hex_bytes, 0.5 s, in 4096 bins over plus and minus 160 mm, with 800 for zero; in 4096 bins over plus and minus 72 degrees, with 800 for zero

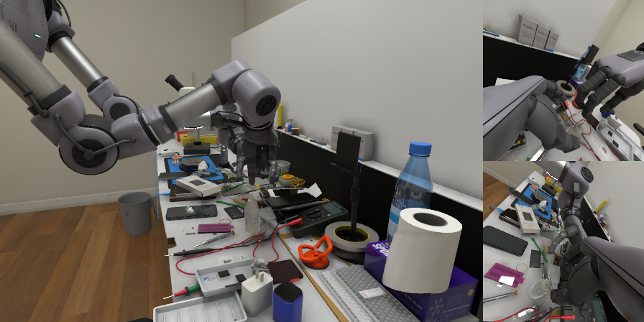R 27 225 657, 0 100 0, 12 0 99, 47, tips 15 16 124, 23 77 126, 5 77 125, -11 40 66, -27 37 60. L 37 251 721, -12 50 -86, -99 0 14, 72, tips 15 -3 124, 24 -90 126, 5 -90 125, -11 -40 66, -27 -37 60. Base. Camera 378, 0 28 96, 100 1 0

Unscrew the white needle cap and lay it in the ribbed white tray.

8008008008008008008378008008008008008008008008008008008008008008006A7810A3A8008008006337FE7AA803800852800800860800800800800800800800800800800
